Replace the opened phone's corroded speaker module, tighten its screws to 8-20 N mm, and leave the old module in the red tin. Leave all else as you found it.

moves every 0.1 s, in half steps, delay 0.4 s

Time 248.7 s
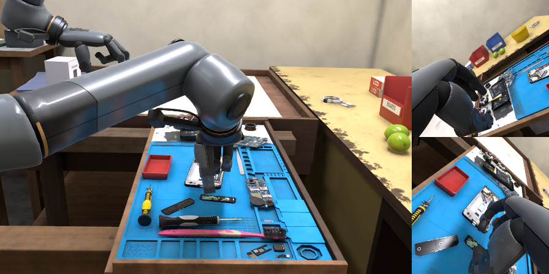C521 R503577396501600500492500600014t517525608i526567609m506544575r487540567e433531328 L450543465542590509412543482033t516478623i526428625m506428625r487460566e344460490

hold
R497502500
hold
hold
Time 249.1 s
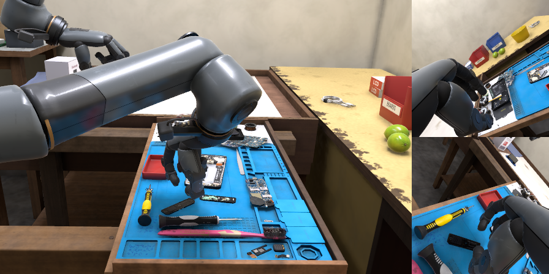C521 R494578393501600500450500586014t517525608i526568609m506544575r487540567e434529330 L450543465542590509412543482033t516478623i526428625m506428625r487460566e344460490

hold
hold
R499498498
hold
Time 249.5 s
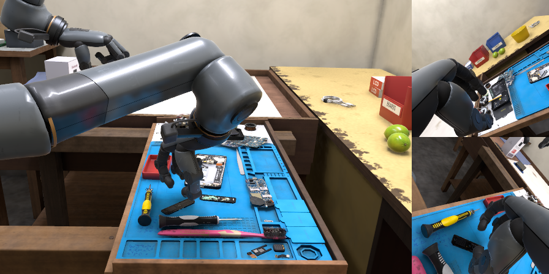C521 R494578393500600500448500585014t517525608i526568609m506544575r487540567e434529331 L450543465542590509412543482033t516478623i526428625m506428625r487460566e344460490

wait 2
R500514500
R501526502
R500530500
R500524500
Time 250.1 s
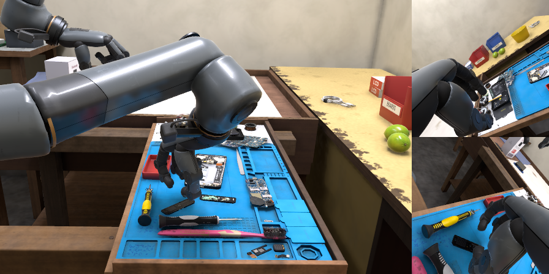C521 R494578393500600500448500585014t517525608i526568609m506544575r487540567e434529330 L450543465542590509412543482033t516478623i526428625m506428625r487460566e344460490

R500522500
R500518500
R500510500
hold
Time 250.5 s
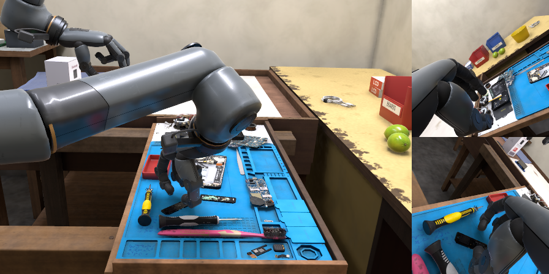C521 R494583393500600500448500585014t517525608i526568609m506544575r487540567e433531332 L450543465542590509412543482033t516478623i526428625m506428625r487460566e344460490

hold
R500502500
R500498500t500503500i500497500
Rt500505500i500495500e503494495
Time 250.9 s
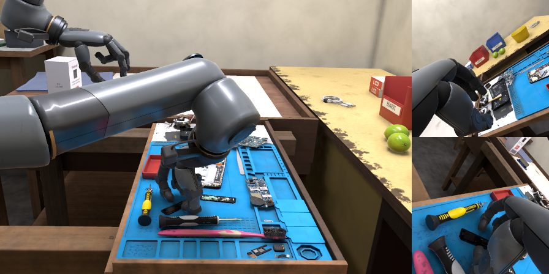C521 R494585393500600500448500585014t518525608i526568609m506544575r487540567e433531333 L450543465542590509412543482033t516478623i526428625m506428625r487460566e344460490

hold
Ri500495500
Ri500495500
Rt500501500i500495500
Rt500502500i500495500
Rt500503500i500495500
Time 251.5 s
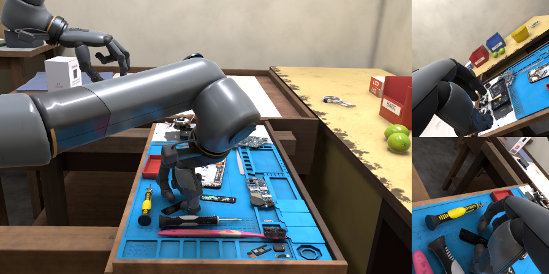C521 R494585393500600500448500585008t518529608i525563609m506544575r487540567e433530332 L450543465542590509412543482033t516478623i526428625m506428625r487460566e344460490

Rt500500499i500499499
Rt501504498i500496497m500500498r500500498
Rt501507496i500493495m500500497r500500497
Rt501509496i499492495
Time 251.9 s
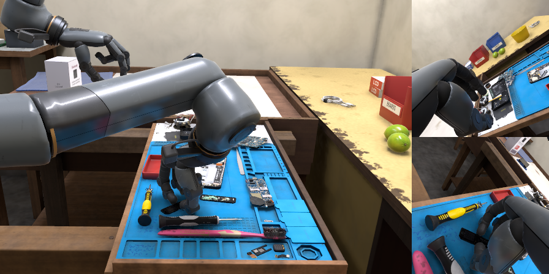C521 R494585393500600500448500585004t518531608i525558609m506544575r487540567e433530332 L450543465542590509412543482033t516478623i526428625m506428625r487460566e344460490

Rt501510495i499490495m500500497r500500497
Rt501510496m500500497r500500497
Rm500500497
Rm500500497r500500497
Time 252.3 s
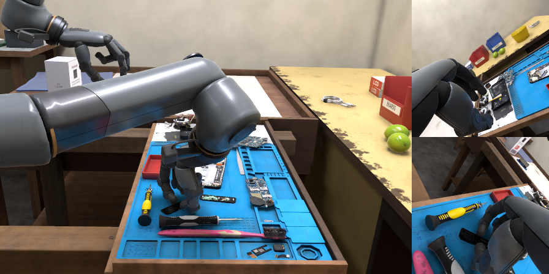C521 R494585393500600500448500585004t517530608i525558609m506544573r487540564e433530332 L450543465542590509412543482033t516478623i526428625m506428625r487460566e344460490

hold
R500498500m500500497r500500497
R500494500
R500488500m500500497r500501498
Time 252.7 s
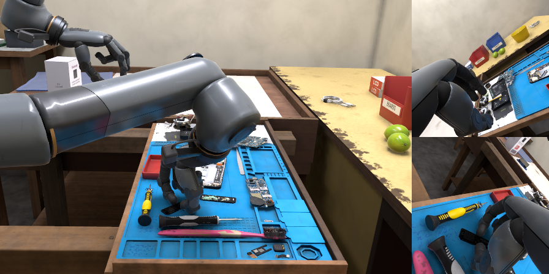C521 R494585393500600500448500585004t517530608i525558609m506544569r487540561e433530332 L450543465542590509412543482033t516478623i526428625m506428625r487460566e344460490

R499482498
R499480498
R500480500m500501498r500501499
R498480501
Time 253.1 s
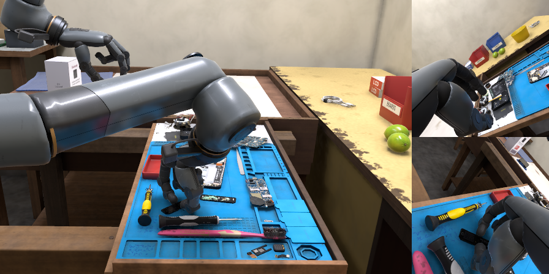C521 R494584393500600500448500585004t517530608i525558609m506544566r487540558e433530332 L450543465542590509412543482033t516478623i526428625m506428625r487460566e344460490

R500486500
hold
hold
hold
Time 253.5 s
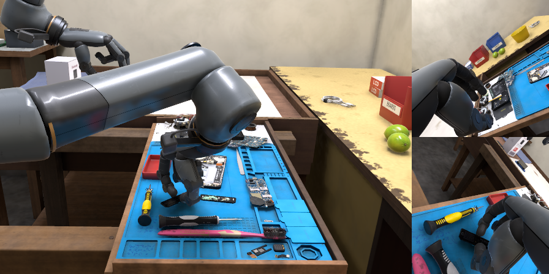C521 R494580393500600500448500585004t517530608i525558609m506544564r487542557e434529330 L450543465542590509412543482033t516478623i526428625m506428625r487460566e344460490

R509500518500522500500
R520500535500544500500
R526502546500558500500
R528502552500564500500
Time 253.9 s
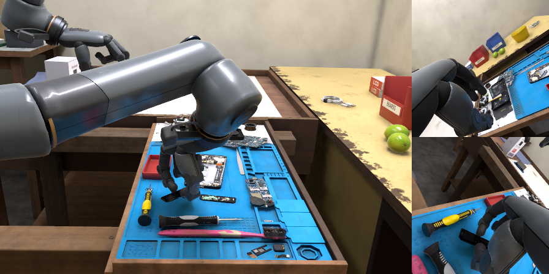C521 R494579393500600500448500585005t517530608i525558609m506545563r487542557e434529330 L450543465542590509412543482033t516478623i526428625m506428625r487460566e344460490

R529504553502566499500
R529508553502566499500
R527510547502560499500
R521508539502548499500
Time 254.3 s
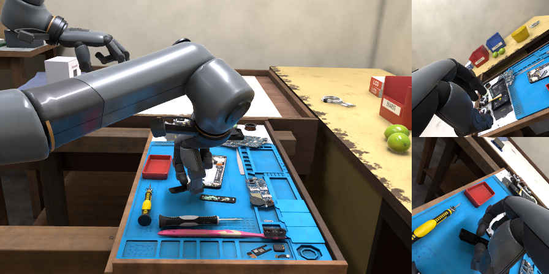C521 R499579402499600499485500599005t517530608i525558609m506545563r487542557e433532331 L450543465542590509412543482033t516478623i526428625m506428625r487460566e344460490

R513504523502530499500
R505502509
hold
hold
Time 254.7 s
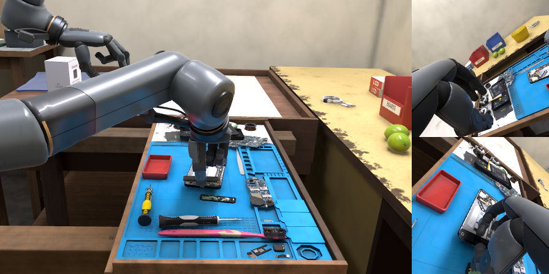C521 R505581412499600500527500596005t517530608i525558609m506545563r487542557e431535333 L450543465542590509412543482033t516478623i526428625m506428625r487460566e344460490

hold
hold
R499502498t502511495r500501500
R498506497500498500500
R498508497
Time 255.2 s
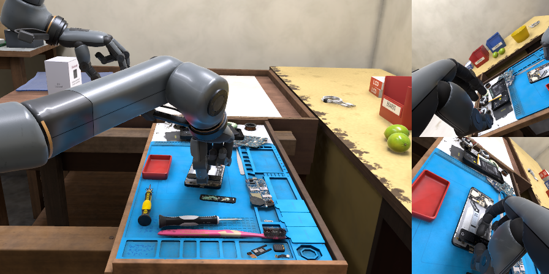C521 R505581413500600500532500595005t517530608i525558609m506545563r487542557e431535334 L450543465542590509412543482033t516478623i526428625m506428625r487460566e344460490

R499508498
R500508500
R500506500
R500506500
hold
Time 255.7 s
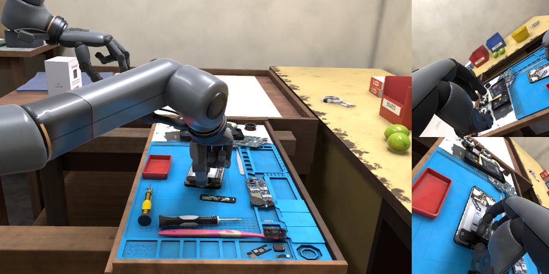C521 R505583412500600500531500595005t517530608i525558609m506545563r486543557e431536333 L450543465542590509412543482033t516478623i526428625m506428625r487460566e344460490

R499506498
hold
hold
R500504500t502509496
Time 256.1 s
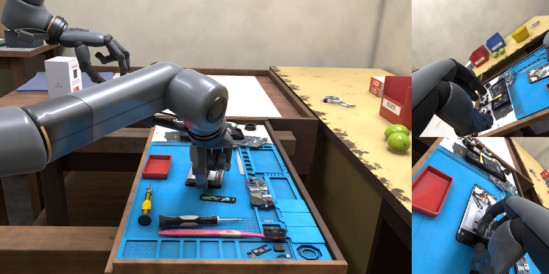C521 R505584412500600500531500595004t517530608i525558610m506545563r486543557e430536334 L450543465542590509412543482033t516478623i526428625m506428625r487460566e344460490

R500500500t502507497i500493496
Rt501502499i500498499
Rt500499500i500501500
Ri500502500
Rt500498500i500503500
Rt500497500i501503500
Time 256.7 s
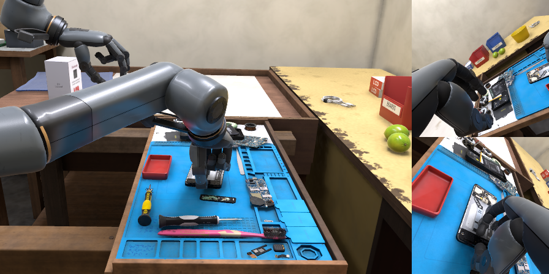C521 R505584412500600500531500595005t517530608i525558610m506545563r486543557e430536334 L450543465542590509412543482033t516478623i526428625m506428625r487460566e344460490

Rt499494501i500504500
Rt499495500
Rt500497500i500504500m500500502r500499502
Rt500502500m500500506r500499505
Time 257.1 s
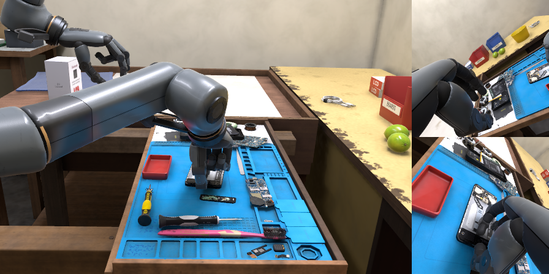C521 R505584412500600500531500595007t517529607i525560610m506545563r486543557e430536334 L450543465542590509412543482033t516478623i526428625m506428625r487460566e344460490

Rt501503500m500500507r500497507
R500494500m500500506r500498507
R500488500m500500505r500499505
R500482500t500501500m500499505
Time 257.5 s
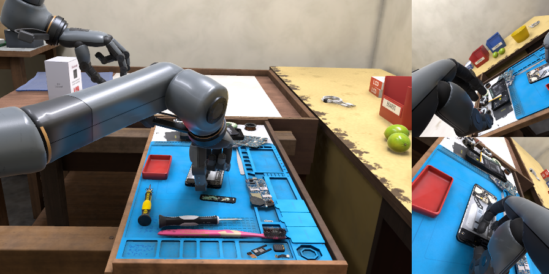C521 R505584412500600500531500595014t517524608i526564610m506545564r487542558e430536334 L450543465542590509412543482033t516478623i526428625m506428625r487460566e344460490

R499480498
R499484498i500499499r500500501
hold
hold
